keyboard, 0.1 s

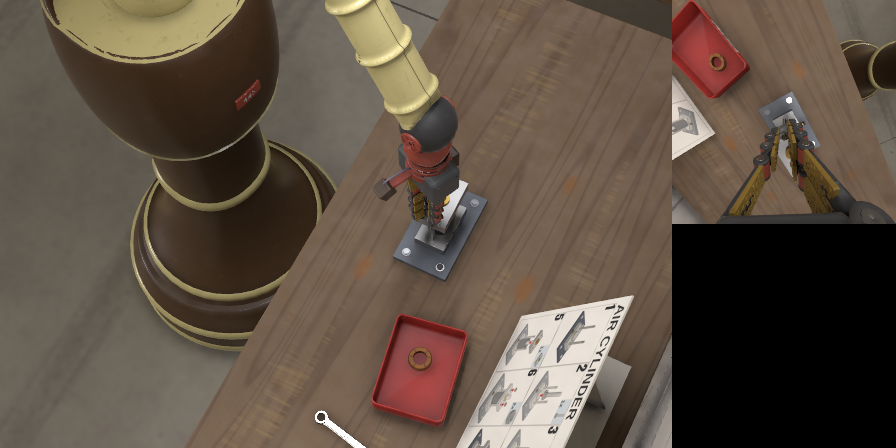R 25 1627 795, 0 100 -1, -58 1 82, 13. Camera 1767, -7 90 43, 100 8 0

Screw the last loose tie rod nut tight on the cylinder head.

> s1 q5 z15
